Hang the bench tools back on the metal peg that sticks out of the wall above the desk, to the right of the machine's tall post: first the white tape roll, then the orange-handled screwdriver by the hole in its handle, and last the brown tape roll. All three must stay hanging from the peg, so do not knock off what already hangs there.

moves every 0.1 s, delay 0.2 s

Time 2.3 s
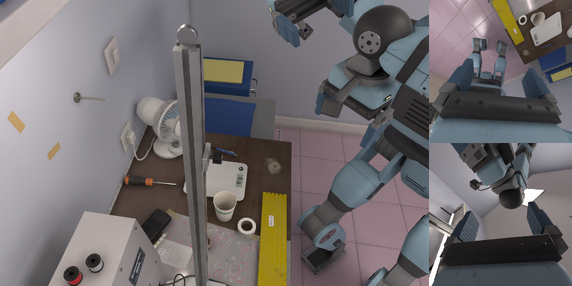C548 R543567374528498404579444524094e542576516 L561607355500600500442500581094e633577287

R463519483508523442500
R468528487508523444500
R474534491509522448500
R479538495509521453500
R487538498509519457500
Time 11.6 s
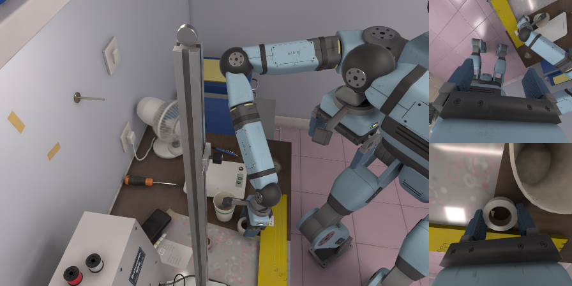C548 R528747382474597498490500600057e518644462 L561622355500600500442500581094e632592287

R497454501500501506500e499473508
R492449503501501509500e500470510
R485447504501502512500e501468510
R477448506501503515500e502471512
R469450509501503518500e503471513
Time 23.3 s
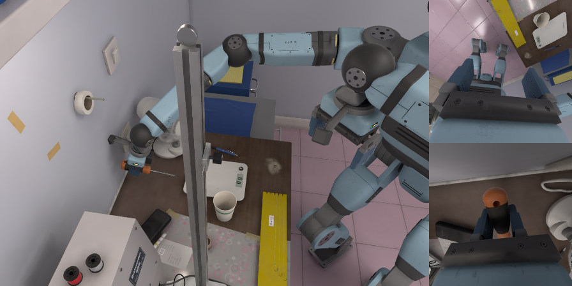C548 R434724426465593506510497599032e519641483 L561622355500600500442500581094e632592287

R509445486505503523500e503466510
R509444486505504524500
R510444486505504523500
R510445486505503523500e502480499
R510444486505503523500e502488501
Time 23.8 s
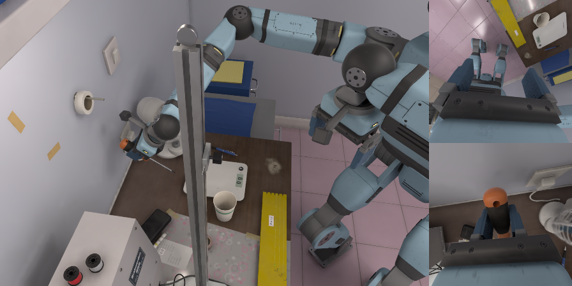C548 R439693419429568518518494598032e521624490 L561622355500600500442500581094e632592287

R511443486505503523500e501493500
R511444487505503523500e500489494
R510445486505503523500e500485489
R506449487504503522500e500485487
R501456490504503520500e500487487
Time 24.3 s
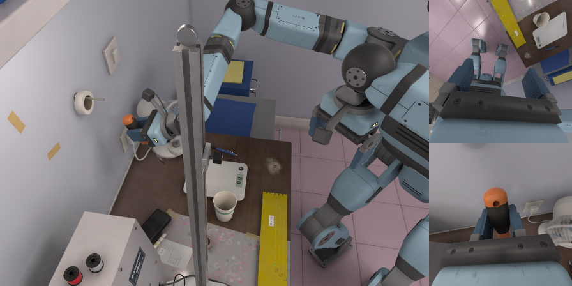C548 R445661411408529526526495596032e522617488 L561622356500600500442500581094e632592287

R493468495504503517500
R485480499503502514500
R480489501502501511500e497507491
R480496502502501508500e497513496
R485500503502501505500e497511496
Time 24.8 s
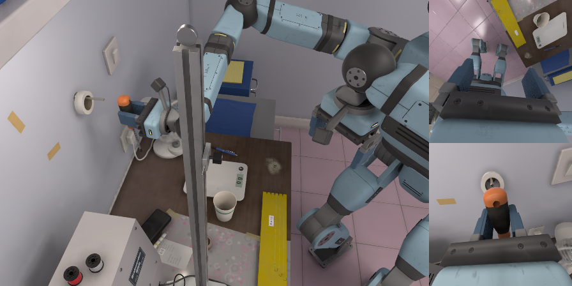C548 R440645409405498531531498595032e521614482 L561622355500600500442500581094e632592287

R491500502
R496499501
hold
R500500500
hold
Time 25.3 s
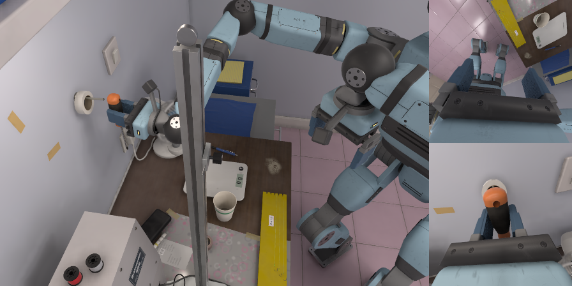C548 R435645410405493532532498595032e520617481 L561622355500600500442500581094e632592287

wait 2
R499500500
R497501500499499500500
R495502501
R495501501500499500500
R495500501
R495500501
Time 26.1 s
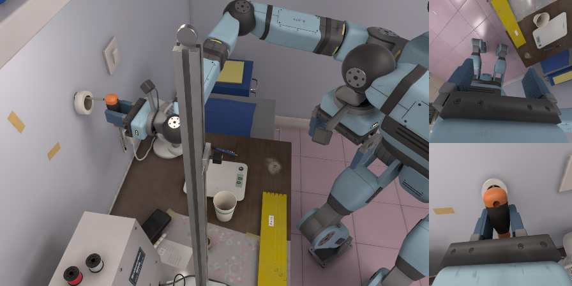C548 R433646410405494531531499595032e520618481 L561622355500600500442500581094e632592287

R495500501
R495501501
R495501501
R495500500
R495500500
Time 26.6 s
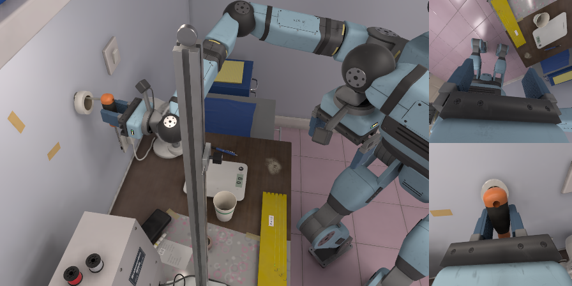C548 R430646410405494531531499595032e520619480 L561622355500600500442500581094e632592287

R495500501
R495500501
R495500501
R495500501
R495499501
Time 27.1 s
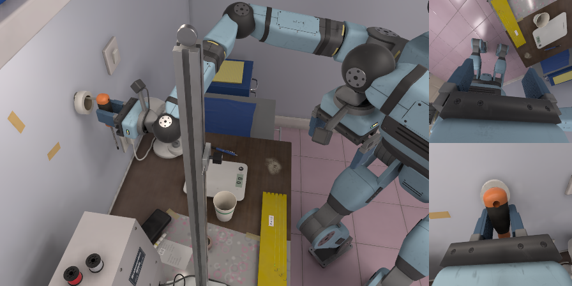C548 R427646411405494531531499595032e520619479 L561622355500600500442500581094e632592287

R495500500
R495500500
R495500501
R495500502
R495500501
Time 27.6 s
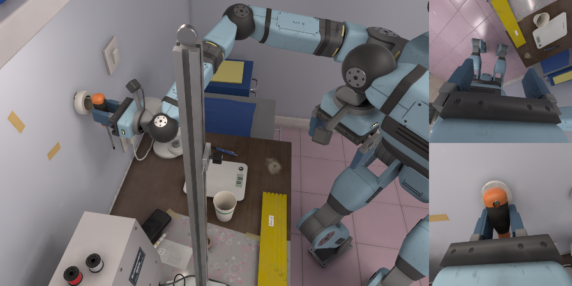C548 R424646411405493531531499595032e519620478 L561622355500600500442500581094e632592287

R494500501
R494500501e500499497
R495500501e500497496
R495500501
hold
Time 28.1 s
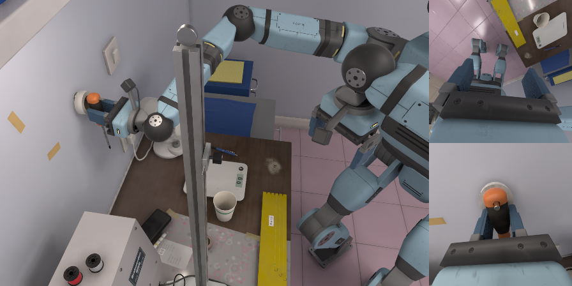C548 R421646412405493531531499595032e519620476 L561622355500600500442500581094e632592287

R499500500
hold
hold
R500500500500500500513
hold
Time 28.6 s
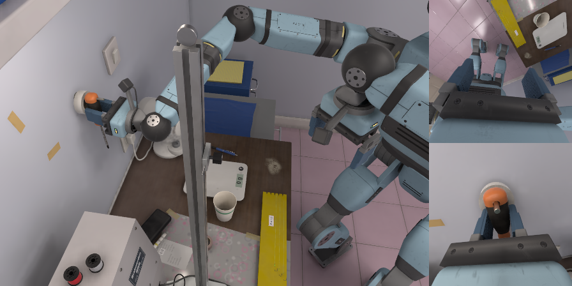C548 R420646412405493531531499595032e519620476 L561622355500600500442500581094e632592287

hold
hold
hold
hold
hold
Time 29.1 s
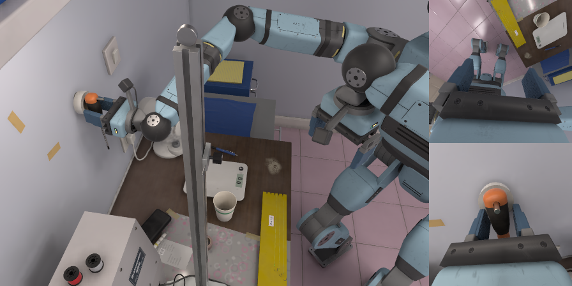C548 R420646412405493531531499595045e519620476 L561622355500600500442500581094e632592287

hold
hold
R503500499
R507501498500500499500
R515502496499500498500
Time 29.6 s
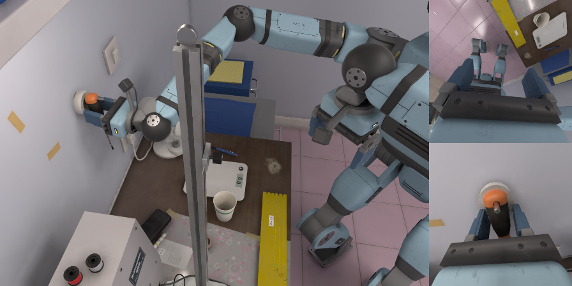C548 R421646412405494531531499595045e519620476 L561622355500600500442500581094e632592287

R523505494499500497500
R532512491498500494500
R537520488497500489504e501499506
R538530484496500485500e500501501
R537538481495500481507e499506498
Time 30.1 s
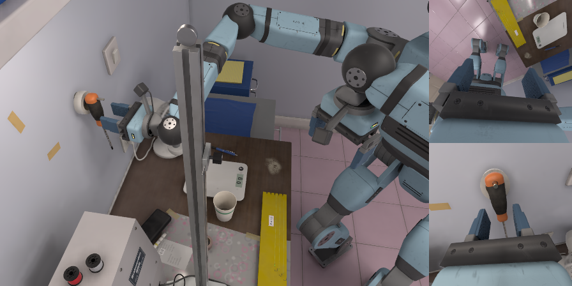C548 R435652408405505530530498595045e520620480 L561622356500600500442500581094e632592287

R535546479494500479500e498511494
R533550478493500478503e497515490
R533550477493500477500e497517489
R534549477493499477504e497517488
R534549478493499477500e498516489 L500500500
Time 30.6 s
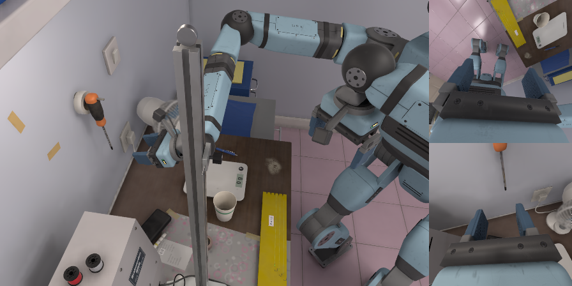C548 R455677396415545527529498596055e519626476 L561622355500600500442500581094e632592287

R534549477493499477503
R534549477494500477500
R534548477494500477504e499521486
R535548477493499478500e500522487 Le501499501
R535546478493499478503e501526488
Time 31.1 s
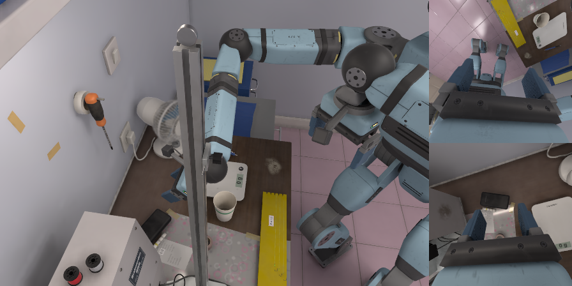C548 R474704383442580518527498596066e518637469 L561622356500600500442500581094e632592287

R534546478493499477500e502526486
R532547479493500478500e503528486
R526545481494500479500
R519544486494499481500
R510538491495499485500
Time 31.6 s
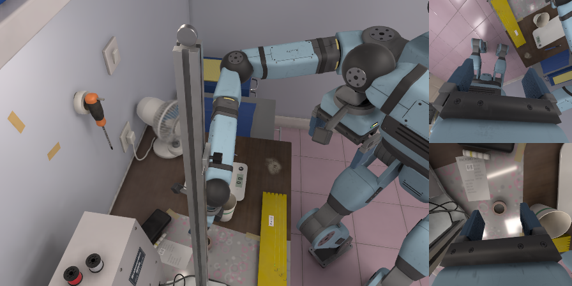C548 R492730371481598507526499597069e519652461 L561622355500600500442500581094e633591287

R502530496496500489503
R499521499498500493500
R498513501499500497500
R498505500499500499500
R499501500
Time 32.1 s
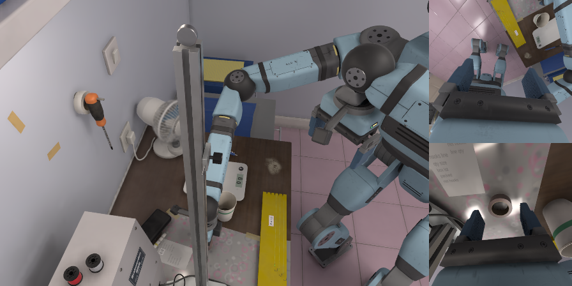C548 R494745369499600500525500597072e522663458 L561622355500600500442500581094e633591287

hold
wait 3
R501503500500500500493
R501507500500500500491
R500509501e500501496
R500509500
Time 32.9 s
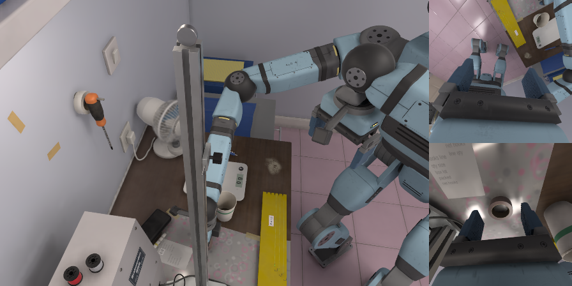C548 R494747369500600500525500597063e522664458 L561622355500600500442500581094e633591287

R500508500
R500507500
R500503500
hold
hold
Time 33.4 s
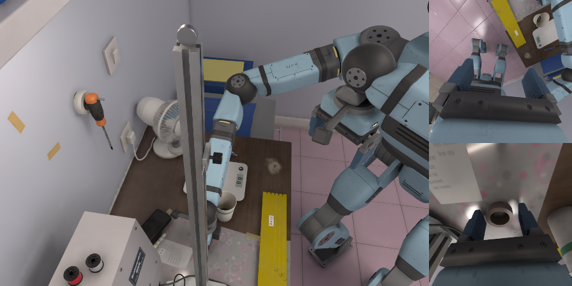C548 R494751369500600500525500597063e522666456 L561622355500600500442500581094e633591287

R500500500500500500460
R500500500500500500460
R500500500500500500460
R500500500500500500460
R500500500500500500490
R500500500500500500490
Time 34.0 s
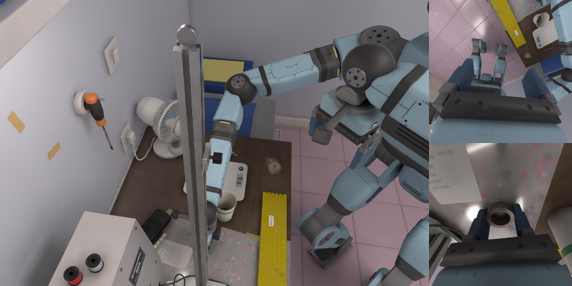C548 R494751369500600500525500597046e522665456 L561622355500600500442500581094e633591287

R500500500500500500490
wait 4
R500497500
R500493500
R500485500500500501500
R499476500501500502500
R498466501501499504500
R495458503502499507500e494474511
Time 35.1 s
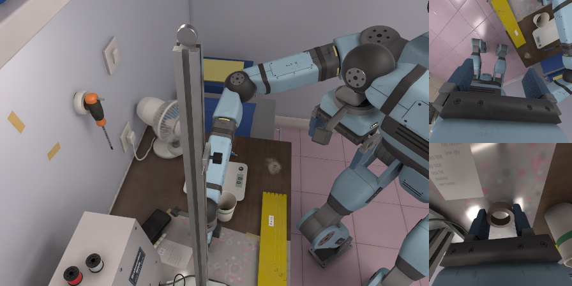C548 R494744369498600500525500597046e521662458 L561622355500600500442500581094e633591287

R491453507503500511500e493468511
R486450511503500515500
R480450515504499517500
R476450518504499519500
R475451520504499520500e498469517
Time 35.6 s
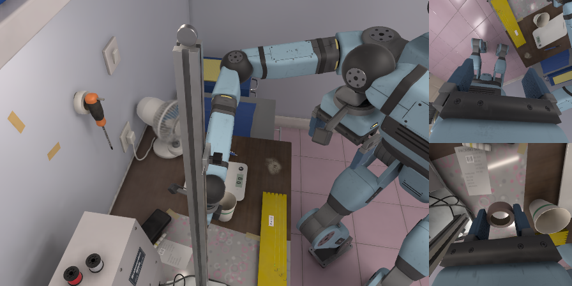C548 R487718374474597505524501597046e518647466 L561622355500600500442500581094e633591287

R474451522505499521500
R474450521505500521500
R474450521504500520500
R474451521505499520500e502477517
R474450521505499520500e503477516
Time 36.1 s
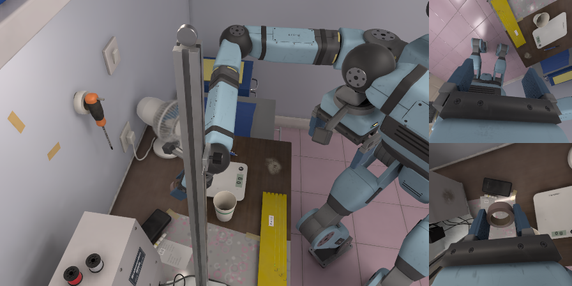C548 R473690385439579512522502598046e518632476 L561622355500600500442500581094e633592288

R474450520504499520500e504480517
R475451521504499520500e505484519
R475449521504500520500e505484517
R475449521504500520500e505485515
R475451519504499520500e505487514
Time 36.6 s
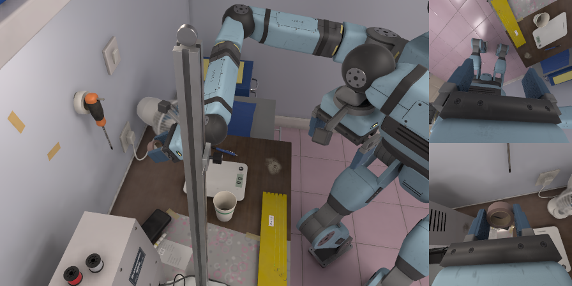C548 R459662397414549516519502598046e521621486 L561622355500600500442500581094e633591287

R475456519504499519500e505490514
R474465516504499518500e504494511
R472474514504499516500e502497505
R474484509503500513500
R478493505502500509500
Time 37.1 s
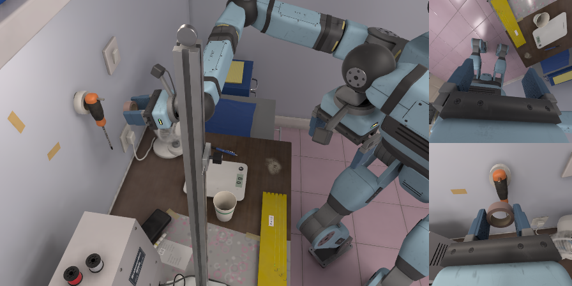C548 R444640407403515517517500599046e523616492 L561622356500600500442500581094e633591287

R485499503501499506500
R491500502
R496500501500500501500
hold
hold
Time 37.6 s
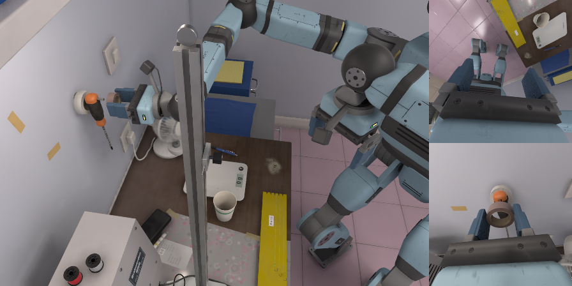C548 R436638409401505516516500599046e522618491 L561622356500600500442500581094e633591287

hold
hold
R496500501
R492501502
R487503502
R484504502500500499500
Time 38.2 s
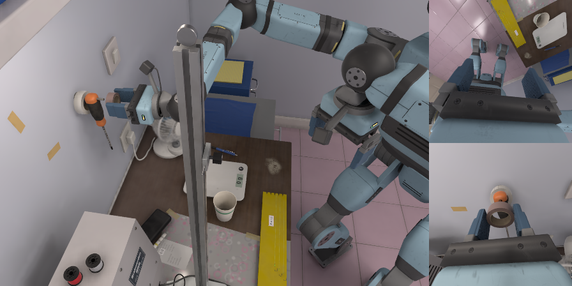C548 R435638409401505516516500599046e522618491 L561622355500600500442500581094e633591287

R486504502
R491503502e499499496
R496502501
R499501500
hold
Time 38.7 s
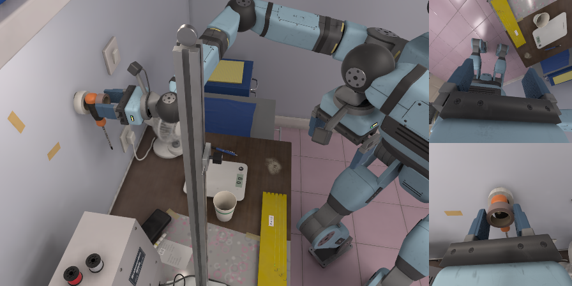C548 R429640410402505516517500599046e522619489 L561622355500600500442500581094e633591287

hold
R500500500500500500521
hold
hold
hold
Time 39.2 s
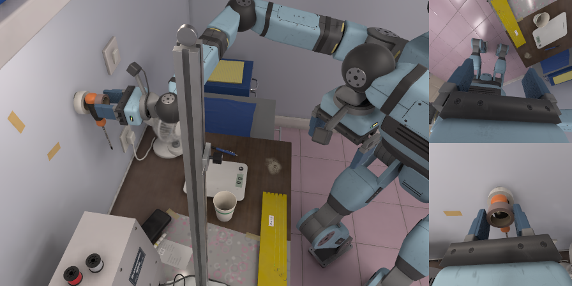C548 R429640410402505516516500599067e522619489 L561622355500600500442500581094e633591287

hold
R503500500
R507500499
R516500497
R526500495
R536500494e503496509
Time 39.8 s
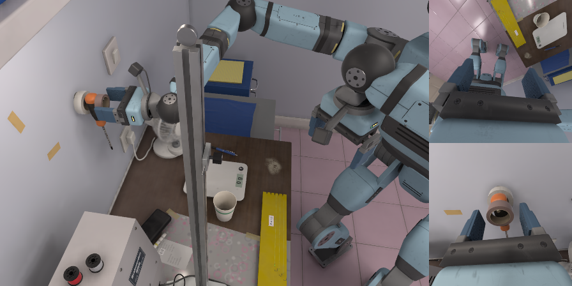C548 R431640410402505517517500599067e522619490 L561622355500600500442500581094e633591287

R542501493e502496506
R541502493e502497506
R535503494e501499503
R523503496e500500500
R513501498e500499499
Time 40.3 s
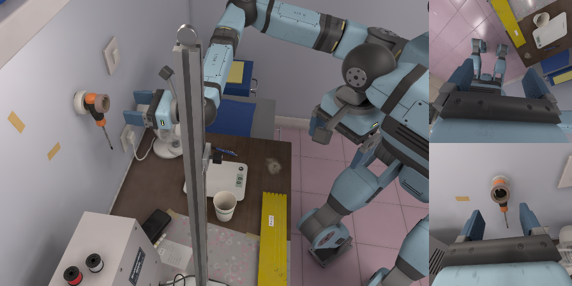C548 R452641406401505516516500599067e523617493 L561622355500600500442500581094e633591287

hold
R501500500
hold
hold
hold
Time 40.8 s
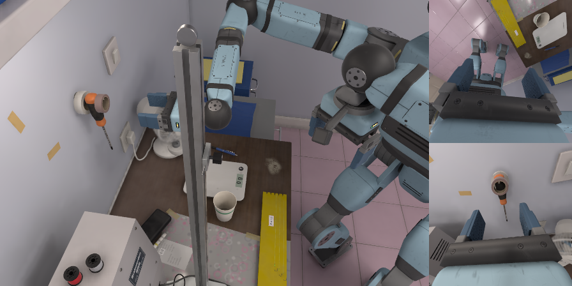C548 R457641405401505516516500599067e523617493 L561622355500600500442500581094e633591287

hold
hold
hold
hold
hold
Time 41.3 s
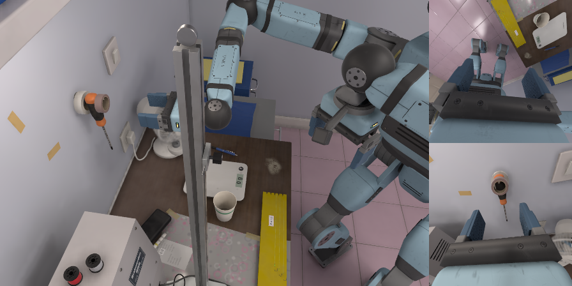C548 R457641405402505516516500599067e523617493 L561622355500600500442500581094e633591287

hold
hold
hold
hold
hold
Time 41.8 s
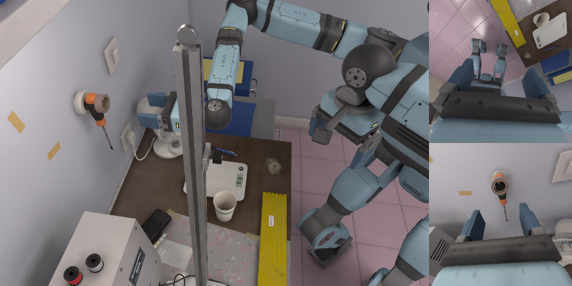C548 R457641405402505516516500599067e523617493 L561622355500600500442500581094e633591287

done
